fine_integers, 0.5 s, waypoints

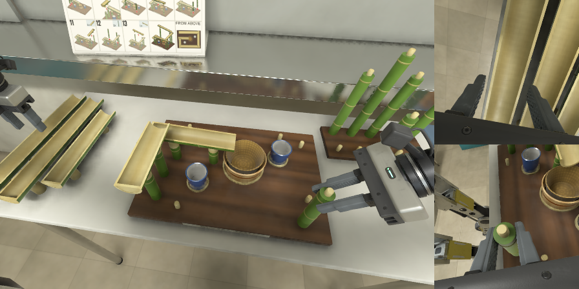R 298 -154 159, -6 71 -70, 100 8 0, 25. L 444 573 91, 0 0 -100, -1 -100 0, 58. Base. Head 8 52. Camera 115 10 513, 62 8 -78, 14 -99 0
29838,-15359,15946,-16648,-18137,-7062,2482,44378,57290,9145,31395,-115,-13,5832,0,0,0,1356,8990

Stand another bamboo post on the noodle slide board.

29872,-15356,14418,-16652,-18142,-7060,2146,44378,57297,9138,31393,-116,-17,5832,-1,0,0,1339,8980
